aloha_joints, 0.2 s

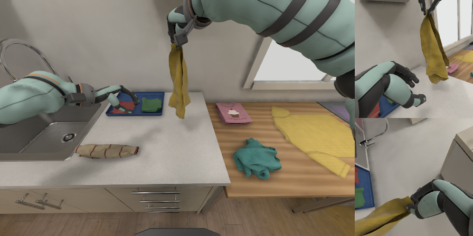R joints 113 49 -58 99 85 -87 64, 555 -1 1286, 54 -1 -84, 69 58 44, 0, tips 14 38 103, 18 47 105, 4 47 104. L joints 61 85 -36 125 101 -45 64, 473 151 1121, 3 -62 -78, -93 27 -25, 26, tips 12 -20 104, 18 -58 105, 3 -59 105. Torso joints 235. Base. Head 0 35. Camera 153 1 1365, 73 0 -68, 0 -100 0
[1.061, 1.484, -0.630, 2.176, 1.770, -0.780, 1.113, 0.33, 0.012, -0.020, 0.104, 0.018, -0.058, 0.105, 0.003, -0.059, 0.105, 1.964, 0.848, -1.008, 1.724, 1.477, -1.513, 1.122, 0.00, 0.014, 0.038, 0.103, 0.018, 0.047, 0.105, 0.004, 0.047, 0.104, 0.235, 0.000, 0.000, 0.000, 0.000, 0.611]

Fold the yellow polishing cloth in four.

[1.061, 1.484, -0.630, 2.176, 1.770, -0.780, 1.113, 0.33, 0.012, -0.020, 0.104, 0.018, -0.058, 0.105, 0.003, -0.059, 0.105, 1.991, 0.811, -1.045, 1.704, 1.439, -1.581, 1.316, 0.00, 0.015, 0.048, 0.098, 0.017, 0.039, 0.101, 0.004, 0.044, 0.103, 0.235, 0.000, 0.000, 0.000, 0.001, 0.611]
